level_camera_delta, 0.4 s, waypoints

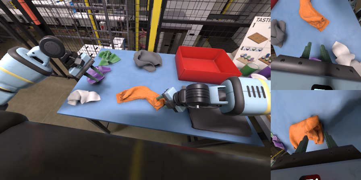R 152 458 241, -33 88 34, 61 47 -64, 55. L -200 358 343, 50 86 8, -65 44 -62, 31. Base. Head 8 54. Camera 501, 0 81 58, 100 0 0

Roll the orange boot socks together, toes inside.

R495514505 L500501500 B500500500 E499500
